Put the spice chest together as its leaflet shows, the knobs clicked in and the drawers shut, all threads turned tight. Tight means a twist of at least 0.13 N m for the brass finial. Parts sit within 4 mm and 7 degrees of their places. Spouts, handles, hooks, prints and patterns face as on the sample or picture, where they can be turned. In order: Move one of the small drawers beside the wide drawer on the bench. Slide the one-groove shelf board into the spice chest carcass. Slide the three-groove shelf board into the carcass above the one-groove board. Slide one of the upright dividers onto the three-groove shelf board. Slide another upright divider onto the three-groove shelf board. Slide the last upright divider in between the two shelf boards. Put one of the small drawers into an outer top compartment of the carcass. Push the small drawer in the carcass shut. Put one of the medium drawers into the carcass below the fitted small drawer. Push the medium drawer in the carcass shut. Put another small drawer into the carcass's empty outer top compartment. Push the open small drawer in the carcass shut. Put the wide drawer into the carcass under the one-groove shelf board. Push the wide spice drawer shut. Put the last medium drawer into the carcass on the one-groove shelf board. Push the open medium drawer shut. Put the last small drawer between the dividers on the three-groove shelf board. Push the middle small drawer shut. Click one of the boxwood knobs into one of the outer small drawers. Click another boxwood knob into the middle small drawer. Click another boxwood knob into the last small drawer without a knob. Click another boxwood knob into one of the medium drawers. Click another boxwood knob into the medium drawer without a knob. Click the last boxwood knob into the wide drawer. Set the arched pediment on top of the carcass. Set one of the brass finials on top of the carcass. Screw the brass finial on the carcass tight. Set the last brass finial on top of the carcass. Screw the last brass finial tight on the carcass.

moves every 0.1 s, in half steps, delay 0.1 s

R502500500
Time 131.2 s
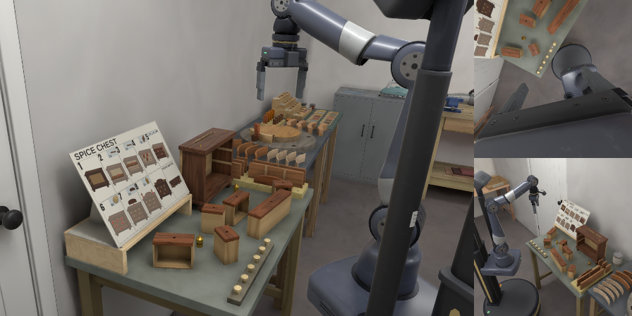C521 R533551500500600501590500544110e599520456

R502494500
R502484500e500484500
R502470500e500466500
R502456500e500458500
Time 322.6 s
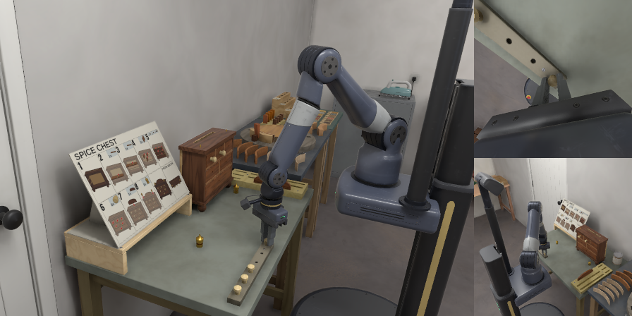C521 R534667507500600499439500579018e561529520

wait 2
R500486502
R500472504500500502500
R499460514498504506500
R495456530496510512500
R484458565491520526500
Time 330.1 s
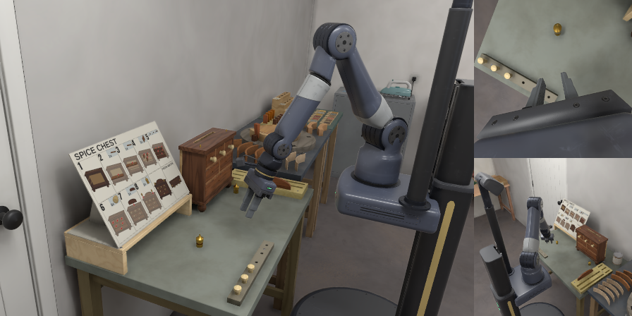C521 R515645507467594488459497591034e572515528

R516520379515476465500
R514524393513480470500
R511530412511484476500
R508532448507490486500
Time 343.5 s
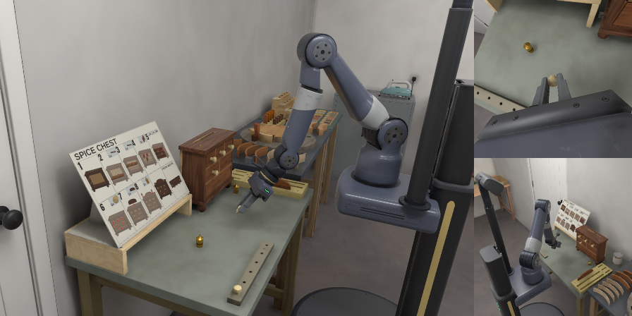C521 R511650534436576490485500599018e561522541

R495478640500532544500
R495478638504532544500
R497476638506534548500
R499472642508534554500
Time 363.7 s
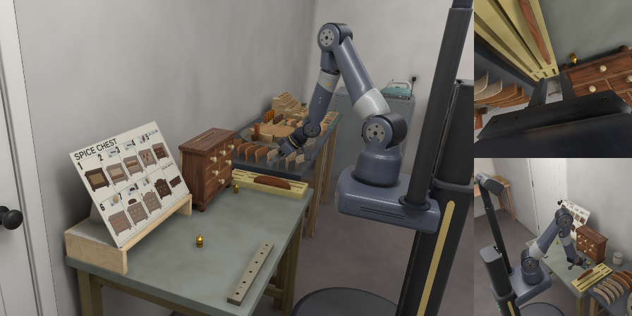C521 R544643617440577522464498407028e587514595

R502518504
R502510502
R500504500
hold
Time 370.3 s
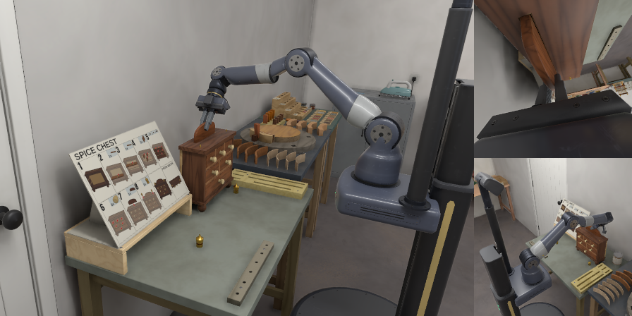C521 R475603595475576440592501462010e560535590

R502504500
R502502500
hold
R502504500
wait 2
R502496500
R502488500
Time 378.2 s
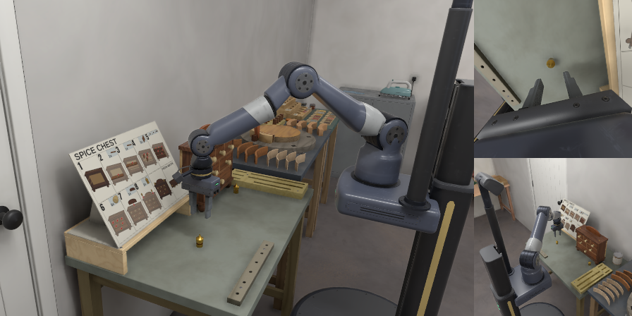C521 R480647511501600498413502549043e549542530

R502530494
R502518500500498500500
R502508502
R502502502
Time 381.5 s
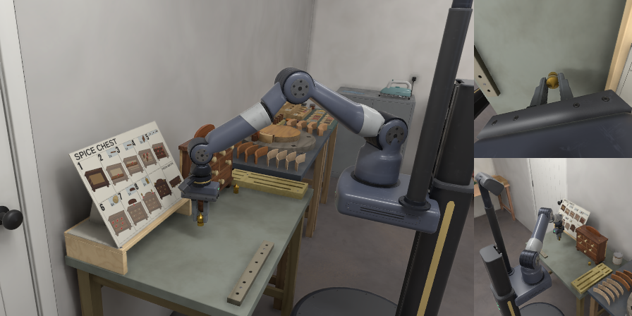C521 R480655515502600500402501521023e547546531

R499392574498444494500
R499394572496444496500
R499392572496444498500
R497394570496442498500
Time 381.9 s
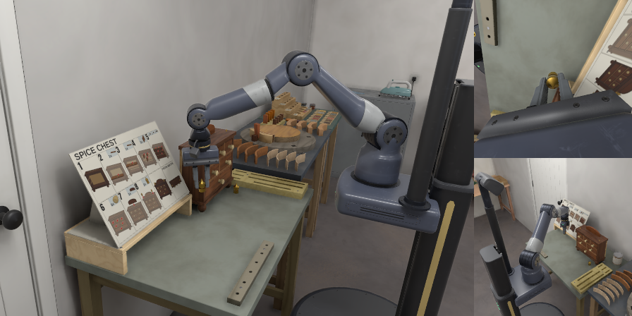C521 R479629533506600500403506475023e551535540

R495396572496442500500
R491404576496442504500
R489412588496444506500
R488426599498448508500
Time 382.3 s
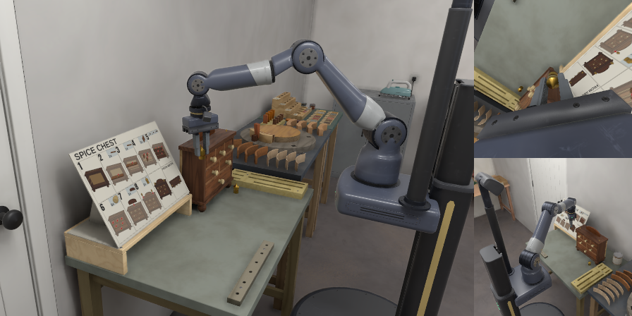C521 R477608549504600500424503436023e556527549

R489452592498456508500
R493472578500466506500
R498500548500480504500
R501520516
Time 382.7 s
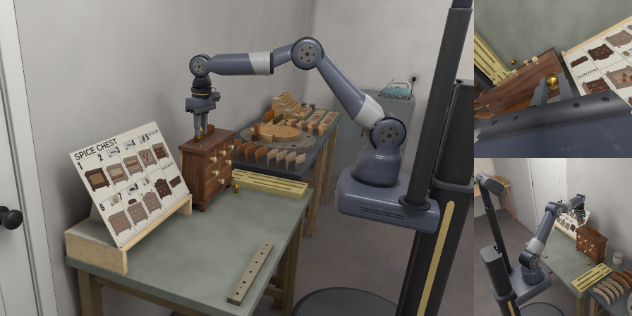C521 R475599568500600500445500416023e558525558

R502518500
R502508500
R502502500
R502502500
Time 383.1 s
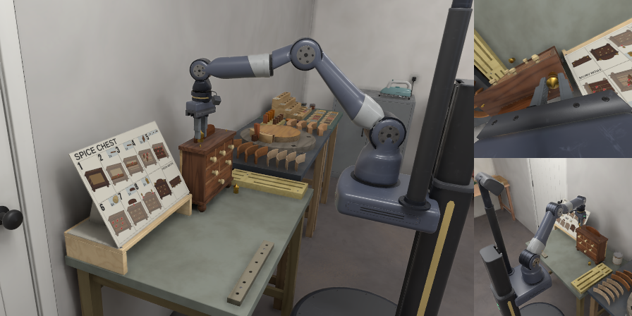C521 R474602568499600500446500416023e557526559

hold
hold
hold
R502504502
R502510502502500502500
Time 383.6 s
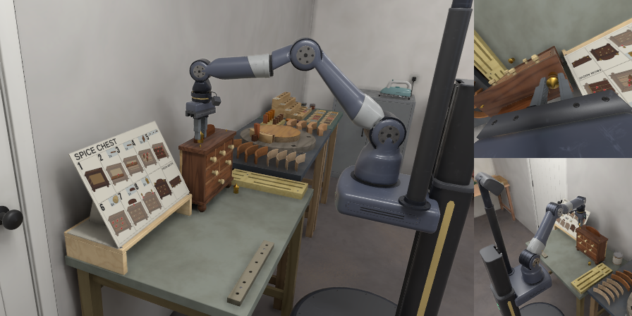C521 R474603568499600500446500416023e557526559

R502514502
R504512500
R504512500
R502510500
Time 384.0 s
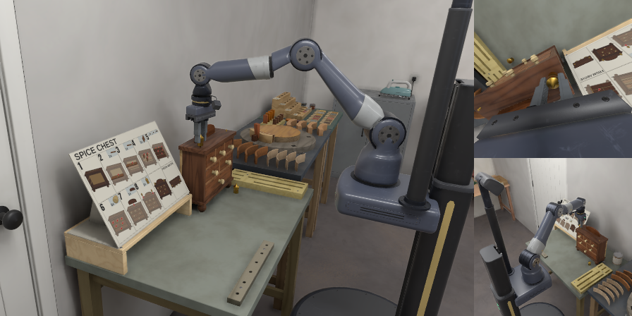C521 R474606568499600501446500416023e557526559

hold
hold
R502502502498548500500
R502502502498596500500
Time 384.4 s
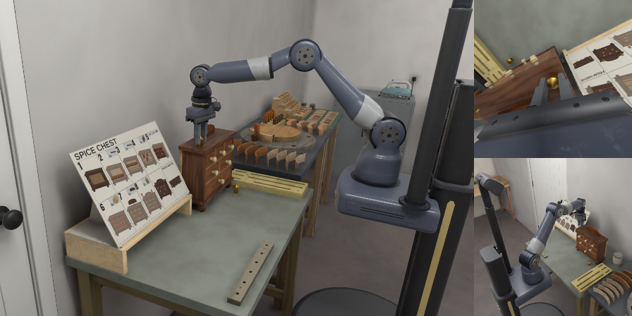C521 R474607568499600501443500418023e557526559

R502502502500614500500
R502502502500616500500
R502502502498616500500
R502502502498618502500
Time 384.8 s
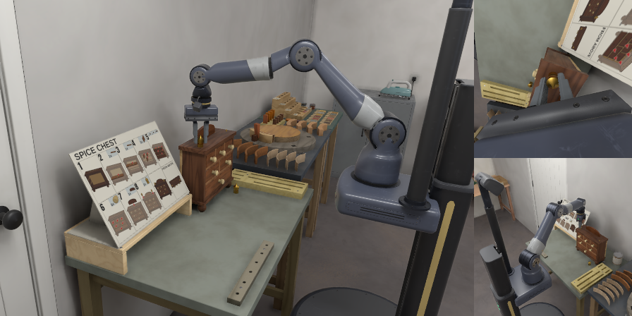C521 R474607568499600501403499477023e556527559

R502502502500616502500
R502502502498616502500
R502502502498616502500
R502502502500616502500
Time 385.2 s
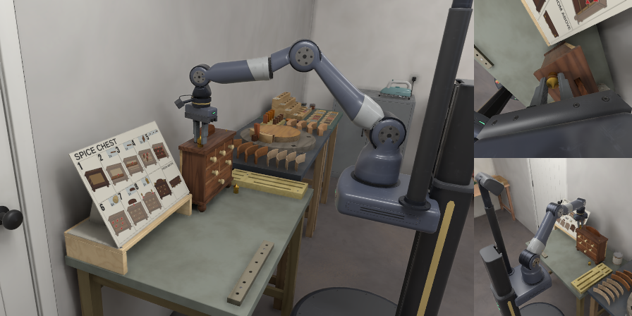C521 R474607568500600500420499560023e556527559

R502502502500616502500
R504502502500618502500
R504502502500616502500
R504502502500616502500
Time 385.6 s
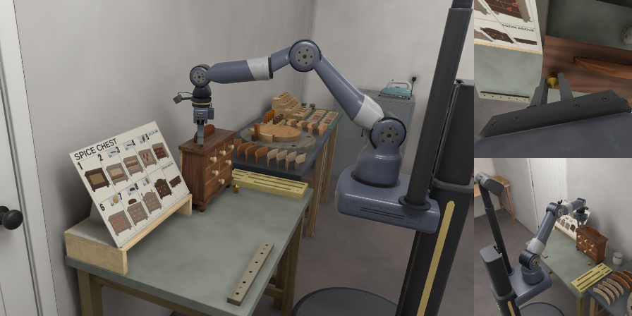C521 R474607568499600500505500600023e556527559

R504502502500614502500
R504502502500616502500
R504502500500618502500
R504502500500616502500
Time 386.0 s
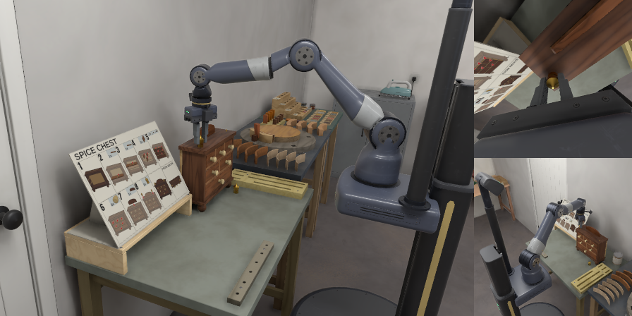C521 R474607568499600500579501561023e556527559

R504502500500614500500
R504502500500616500500
R502502500500618502500
R502502500500618500500
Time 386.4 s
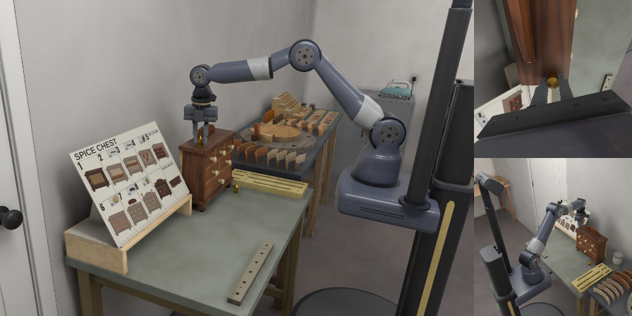C521 R474607568499600500598501479023e556526559

R502502500500616500500
R502502500500616502510
R502502500500616500509
R502500500500610500500
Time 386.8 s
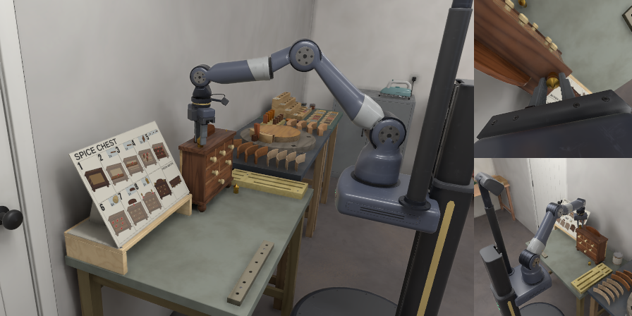C521 R474608568499600500548501412031e556527559

R502498502500568502500
R504496502500524502500
R504498502500504500500
hold
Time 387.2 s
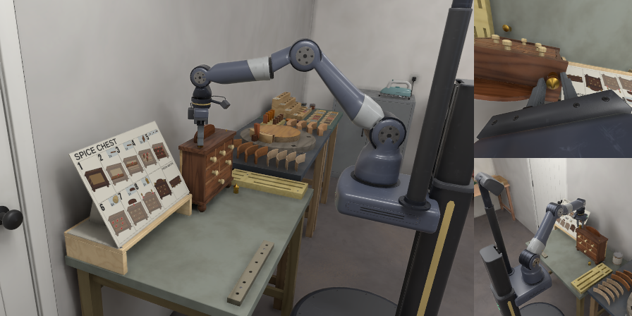C521 R474607568499600500508501400032e557526559

hold
hold
R504498500500452500500
R504498500500406500500
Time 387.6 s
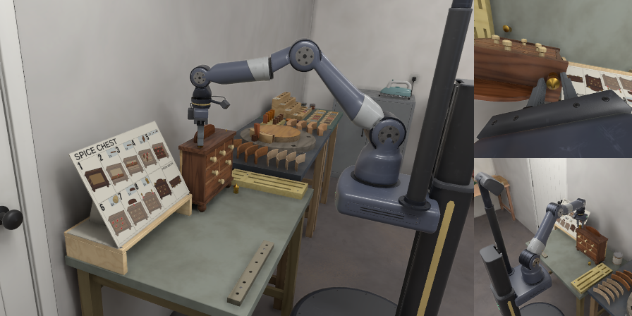C521 R474608568499600501512501401032e556527559

R502498500500390500500
R502498502500390500500
R502498502500388500500
R504498500500390500500
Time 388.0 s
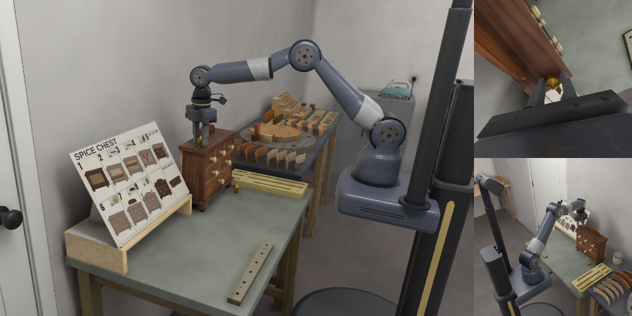C521 R474608569499600500581501442032e556527559

R504498500500388500500
R502498500500388500500
R502498502500388500500
R502498502500388500500
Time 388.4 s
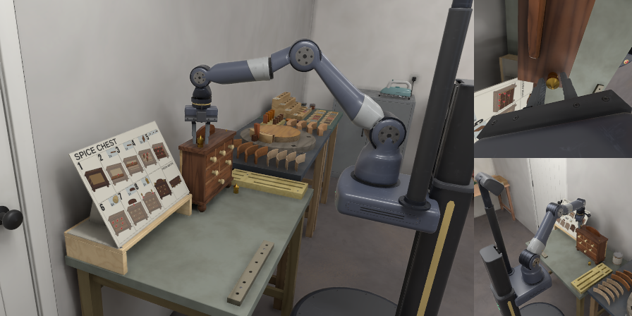C521 R474608568499600500598501522032e556527559

R504498502500388500500
R504498500500388500500
R502498500500390500500
R502498502500388500500
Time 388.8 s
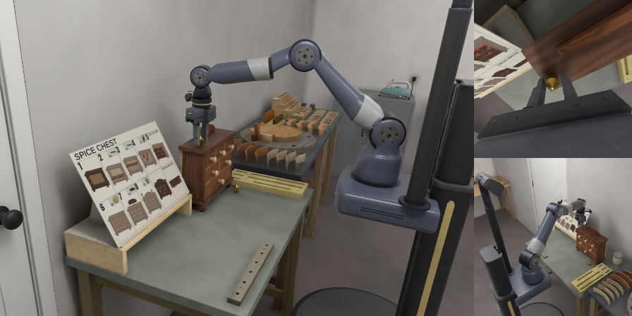C521 R475608568499600500548500588032e557526559

R502498502500390500500
R502498500500388500500
R502498500500390500500
R502498500500388502500
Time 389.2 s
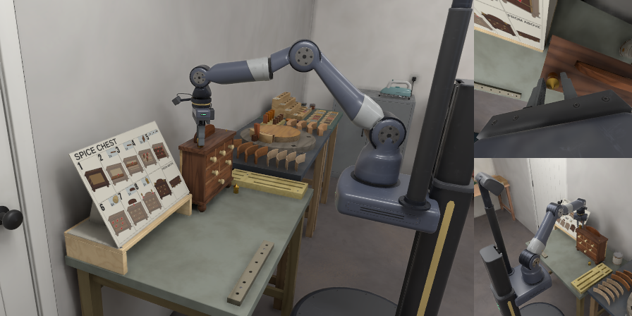C521 R474608569499600500478500597032e556527559

R502498502500388502500
R504498502502388500500
R504498500502386500500
R502498500500386500500
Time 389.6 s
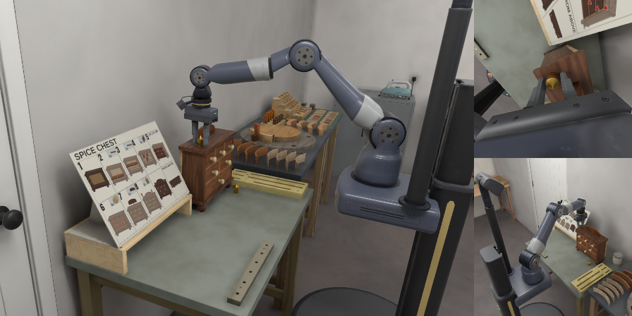C521 R475608569499600501408499538032e556527559

R502498500500390500500
R502498500500388500500
R502498500500390500500
R504498502500388500483
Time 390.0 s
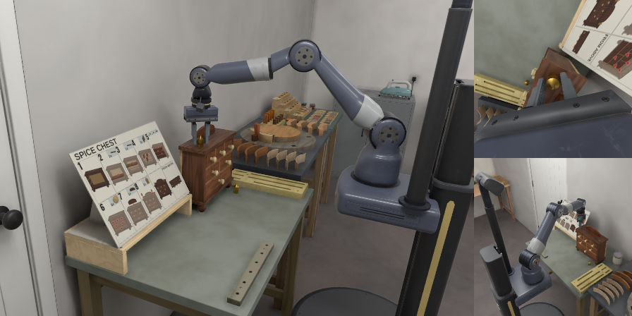C521 R474608568499600500406499466032e556527559

R504498502500388500500
R502496500500398502500
R502498500500436502500
R502498500500478500500
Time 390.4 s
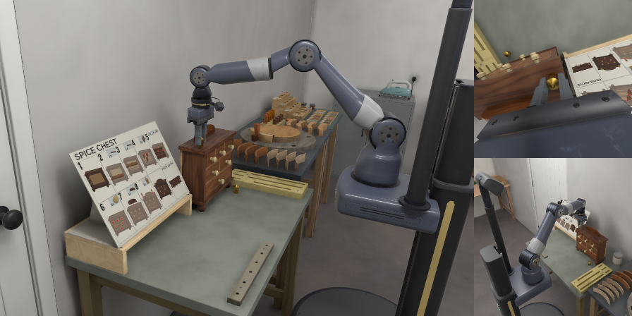C521 R474608568499600500461500408023e556527559

hold
hold
R502498500500546502500
R502498500500594502500
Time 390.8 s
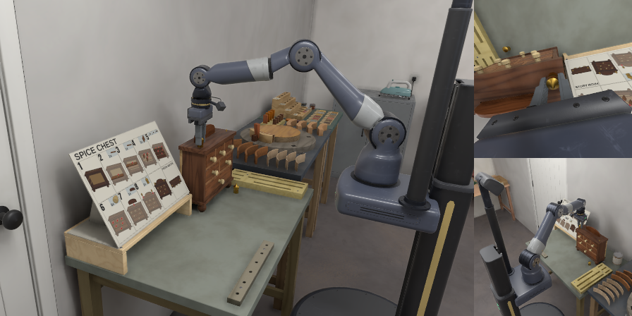C521 R474608568499600500470500405023e556527559

R502498500500612500500
R502498500500610500500
R502498500500612502500
R502498502500610502500
